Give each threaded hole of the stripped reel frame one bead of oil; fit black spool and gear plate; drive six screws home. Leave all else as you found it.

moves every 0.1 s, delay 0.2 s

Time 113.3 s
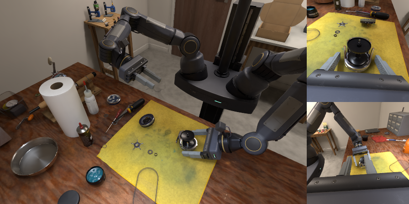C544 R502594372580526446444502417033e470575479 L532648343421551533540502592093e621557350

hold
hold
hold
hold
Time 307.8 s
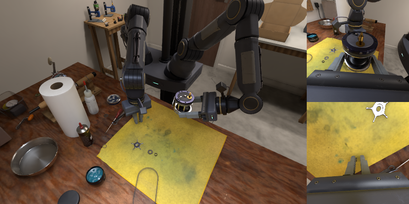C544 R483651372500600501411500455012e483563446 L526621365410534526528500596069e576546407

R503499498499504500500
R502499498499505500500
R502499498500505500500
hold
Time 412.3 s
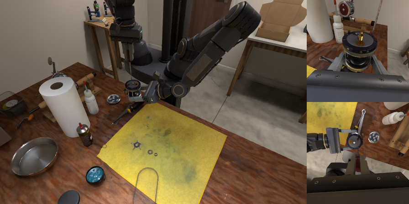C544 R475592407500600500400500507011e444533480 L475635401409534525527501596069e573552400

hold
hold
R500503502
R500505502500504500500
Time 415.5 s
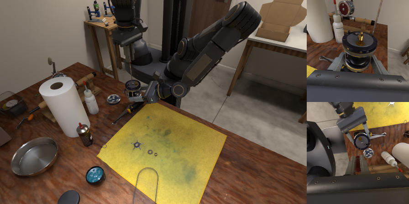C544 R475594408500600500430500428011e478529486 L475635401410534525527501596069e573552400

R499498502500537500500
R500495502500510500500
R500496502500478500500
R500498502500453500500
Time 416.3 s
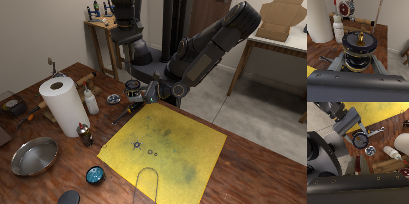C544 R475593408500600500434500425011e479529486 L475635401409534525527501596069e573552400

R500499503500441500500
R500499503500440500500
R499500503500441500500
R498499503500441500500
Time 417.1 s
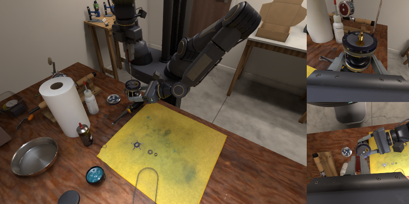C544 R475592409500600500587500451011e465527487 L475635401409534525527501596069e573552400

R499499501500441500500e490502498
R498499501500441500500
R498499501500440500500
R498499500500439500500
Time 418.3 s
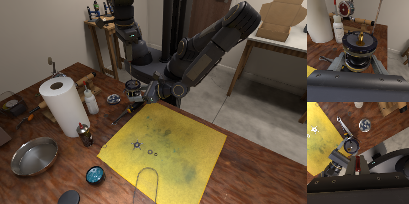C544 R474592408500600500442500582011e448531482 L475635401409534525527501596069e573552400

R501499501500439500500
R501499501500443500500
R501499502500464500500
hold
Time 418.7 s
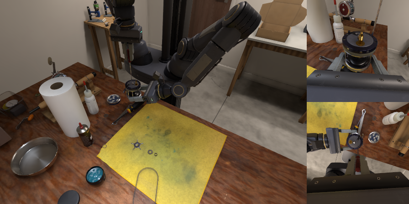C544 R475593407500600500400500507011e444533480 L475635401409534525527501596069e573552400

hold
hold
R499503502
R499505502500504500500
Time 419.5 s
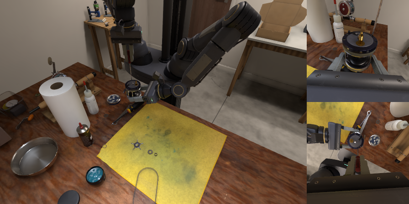C544 R475594408500600500401500510011e443534479 L475635401409534525527501596069e573552400

R499501503500561500500
R499501503500561500500
R499501503500562500500e514494506
R499501503500561500500
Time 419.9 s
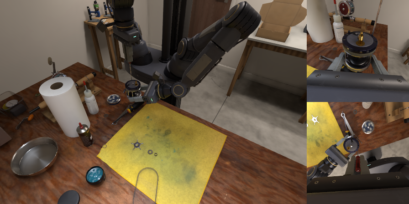C544 R474594408500600500445500584011e447532482 L475635401410534525527501596069e573552400

R500501504500561500500
R500501504500561500500
R501501503500561500500
R501501503500560500500
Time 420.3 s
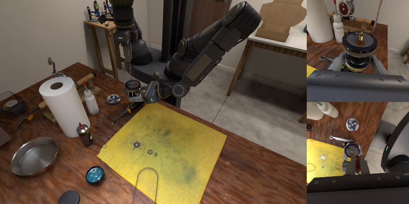C544 R474594409500600500532500595011e453529484 L475635401409534525527501596069e573552400

R501501503500560500500
R501501503500561500500
R501501502500562500500
R502501502500562500500e518499501
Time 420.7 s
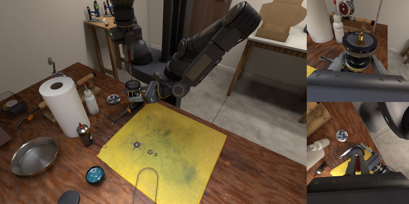C544 R474594409500600500593500536011e457528486 L475635401409534525527501596069e573552400

R502501501500562500500
R502501501500560500500
R501501501500562500500
R501501501500561500500
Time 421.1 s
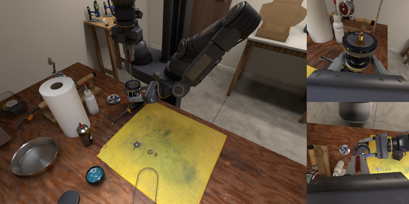C544 R475594409500600500586500449011e464527487 L475635401409534525527501596069e573552400

R501501500500562500500
R500501500500562500500
R500501500500562500500e520503498
R500501500500560500500
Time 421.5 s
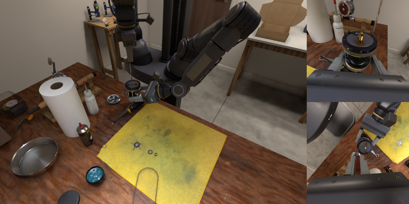C544 R475594408500600500512500401011e471528487 L475635401410534525527501596069e573552400

R499501500500561500500
R499501501499560500500
R499501501499560500500
R499501501500556500500
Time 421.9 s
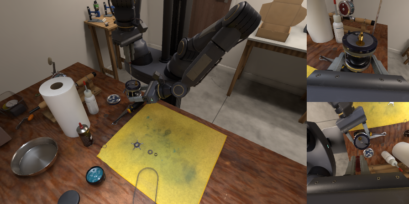C544 R475594408500600500430500429011e479529486 L475635401409534525527501596069e573552400

R499498501500535500500
R500495501500510500500
R500495502500478500500
R500497502500453500500e488496501
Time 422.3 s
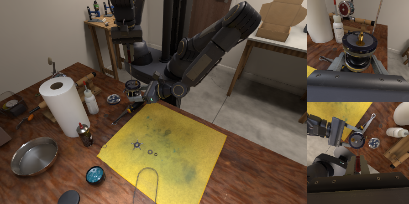C544 R475593407500600500401500484011e485530485 L475634401409534525527501596069e573552400

R501499503500442500500
R502499503500440499500
R501499503500440499500
R500499503499441500500
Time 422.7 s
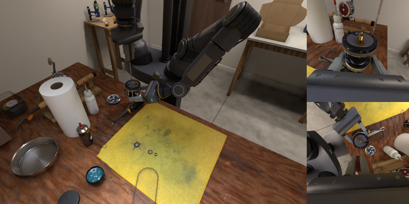C544 R475593408500600500434500425011e481529486 L475634401409534525527501596069e573552399

R500500504500441500500
R499499504500441500500
R499499503500441500500
R499499503500441500500
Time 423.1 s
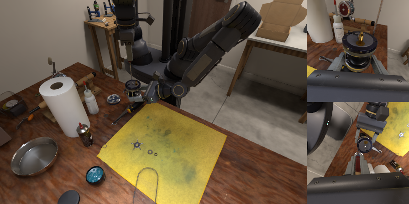C544 R476593409500600500517500401011e472527487 L475635401409534525527501596069e573552399

R498499502500440500500e488501499
R498499502500440500500
R498499502500439500500
R498499502500439500500
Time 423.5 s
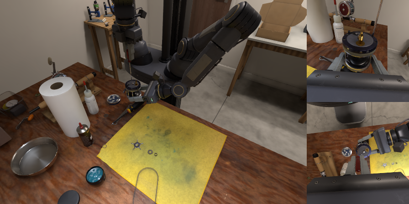C544 R475592409500600500587500450011e465527487 L475635401409534525527501596069e573552400

R498500502500439500500
R498500501500440500500
R498499500500440500500
R499499500500440500500
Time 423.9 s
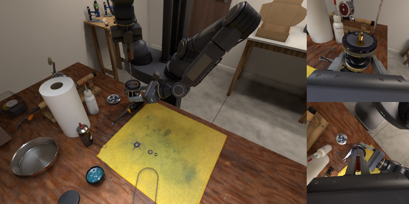C544 R474593409500600500592500538011e459528486 L475635401409534525527501596069e573552400

R499499501500440500500
R499499500500441500500
R500499500499440500500e491503496
R500500500499441500500
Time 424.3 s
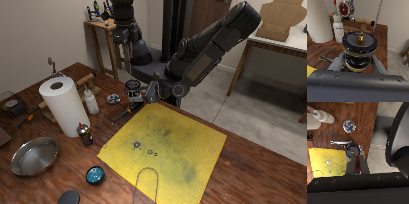C544 R474592409500600500527500596011e453529484 L475635401409534525527501596069e573552400

R500499500500440500500
R500499500500439500500
R501500501500440500500
R502500501500440500500
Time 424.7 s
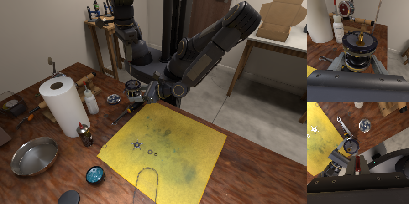C544 R474592408500600500443500582011e449531482 L475635401409534525527501596069e573552400

R502499501500439500500
R501499501500444500500
R501499502500465500500
hold
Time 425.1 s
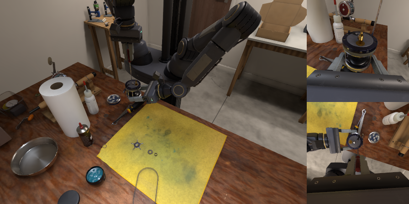C544 R475592407500600500400500507011e444533480 L475635401409534525527501596069e573552400

R500499502500498500500
hold
hold
R500503501
R500506501500504500500
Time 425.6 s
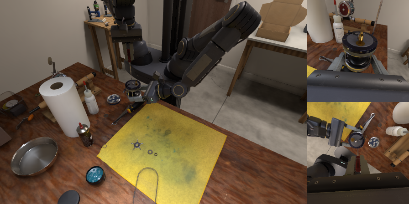C544 R475592408500600500401500486011e442534479 L475635401409534525527501596069e573552400

R499505502500524500500e506497503
R498502502500547500500e511494506
R498501503500558500500
R498501503500560500500
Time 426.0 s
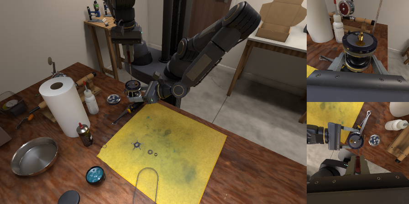C544 R475594407500600500401500510011e444534479 L475635401410534525527501596069e573552400

R498501503500561500500
R499501503500561500500
R499501503500561500500
R499501503500561500500
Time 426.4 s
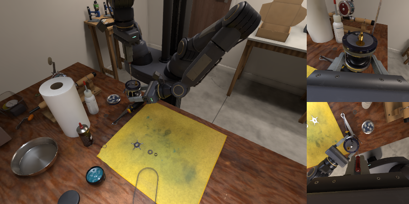C544 R474594408500600500445500584011e448531482 L475635401410534525527501596069e573552400

R500501504500561500500
R500501504500562500500
R501501503500562500500
R501501503500561500500
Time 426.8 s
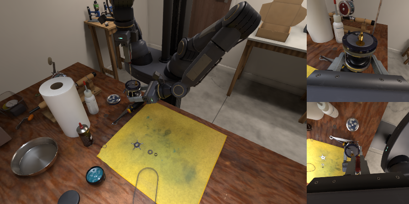C544 R474594408500600500531500595011e453530484 L475635401410534525527501596069e573552400

R501501503499560500500e516497504
R501501503499561500500
R501501502500562500500
R501501502500561500500
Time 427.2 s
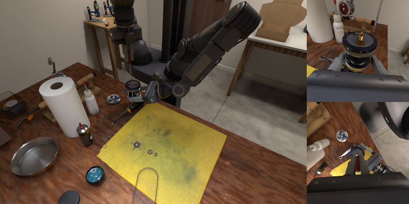C544 R474594409500600500594500535011e458528486 L475635401409534525527501596069e573552400

R501501501500562500500
R501501501500561500500
R501501501500561500500
R501501501500561500500
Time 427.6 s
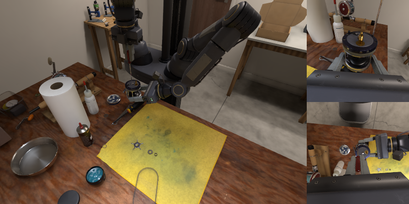C544 R475594409500600500586500449011e464528487 L475635401409534525527501596069e573552400

R501501500500561500500e520501500
R500501500500562500500
R500501500500561501500
R499501500500560500500
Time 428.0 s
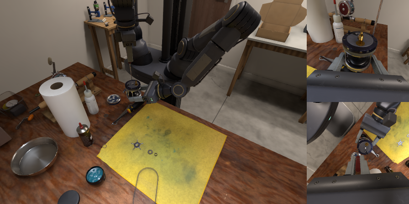C544 R475594408500600500512500401011e471528487 L475635401410534525527501596069e573552400

R499501500500561500500
R499501501500560500500
R499501501500561500500
R498501501500558500500
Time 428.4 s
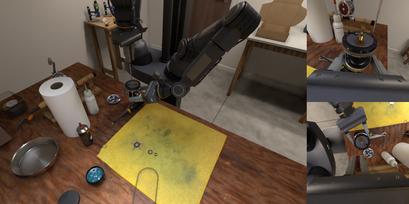C544 R475594408500600500431500428011e478529486 L475635401410534525527501596069e573552400

R499498501500537500500
R500495502500510500500
R500495502500478500500e496499501
R500497502500453500500
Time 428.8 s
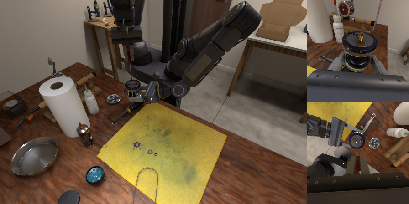C544 R475593407500600500401500484011e485531485 L475634401409534525527501596069e573552400

R501499503500442500500
R501499503499440500500
R501499503499440500500
R500499503500440500500
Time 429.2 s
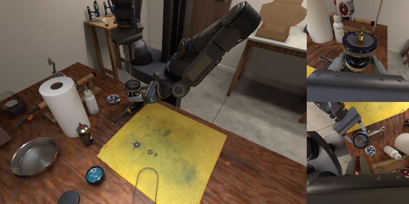C544 R475593408500600500433500425011e481529486 L475635401409534525527501596069e573552400

R500499504500439500500
R499499504500439500500
R499499503500440500500
R499499502500441500500
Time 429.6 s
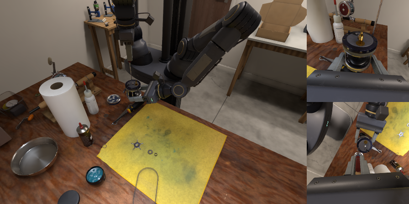C544 R475593409500600500517500401011e472528487 L475635401409534525527501596069e573552400

R499499503500440500500e488500499
R498499503500439500500
R498500502500440500500
R498500501500440500500
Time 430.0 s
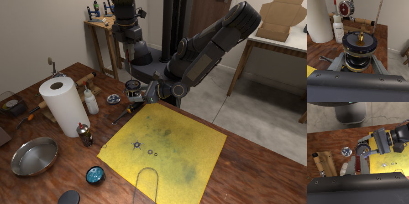C544 R475593409500600500587500451011e465527487 L475635401409534525527501596069e573552400

R498499501500440500500
R498499501500440500500
R498499501500440500500
R499499501500440500500
